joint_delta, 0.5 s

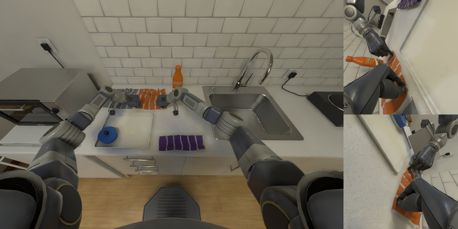R joints -1 64 -69 33 87 -42 -81, 668 63 925, 44 0 -90, 1 100 0, 0, tips 13 43 125, 17 51 125, 6 45 63, -10 41 57, -22 41 51. L joints 34 65 -75 34 108 -61 -116, 668 248 925, 44 0 -90, 1 100 0, 0, tips 14 -39 126, 16 -52 126, 6 -44 64, -10 -41 57, -22 -41 52. Torso joints 685. Base. Head 0 52. Camera 110 1 1540, 62 0 -78, 0 -100 0

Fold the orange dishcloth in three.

R492501503488502500495501t504520492i504480491m500500500r500502499l500500500 L498498500499498502501500t503479492i504519492m500499499r499497498l500500500 B500500500
